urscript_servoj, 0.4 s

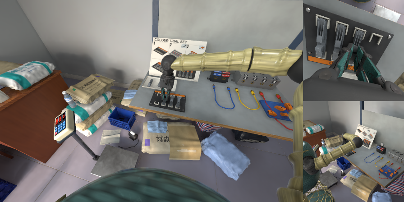R joints 108 22 70 102 105 75 -103, 698 58 38, 0 1 -100, 3 100 1, 14. Torso joints 515. Head 13 45. Camera 130 18 546, 69 16 -70, 23 -97 0
servoj([1.8912, 0.3841, 1.2303, 1.7804, 1.8249, 1.3004, -1.7958])
rq_move(223)
set_torso([0.515])
set_head([0.2318, 0.7781])

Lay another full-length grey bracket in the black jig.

servoj([1.8899, 0.3860, 1.2275, 1.7855, 1.8148, 1.2918, -1.7904])
rq_move(195)
